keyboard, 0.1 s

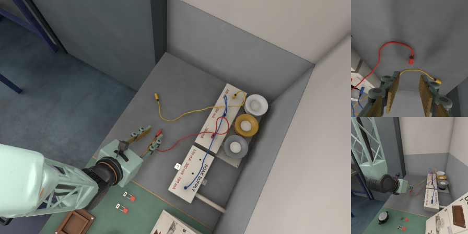R -58 886 229, 46 64 61, -80 0 60, 44. Base. Camera 969, 4 94 33, 100 -4 0

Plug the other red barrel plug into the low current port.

> d3 f7 w4 x20
